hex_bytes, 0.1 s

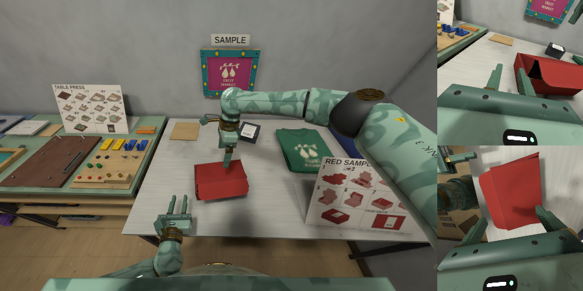R 18 437 363, -12 98 -18, -14 16 98, 103. L -152 556 237, -3 18 98, 100 0 3, 33. Base. Head 0 47. Camera 1474, 0 73 69, 100 0 0

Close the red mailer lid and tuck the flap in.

8008008008008008000F47B98B681A8057D9812B3C800800800800800
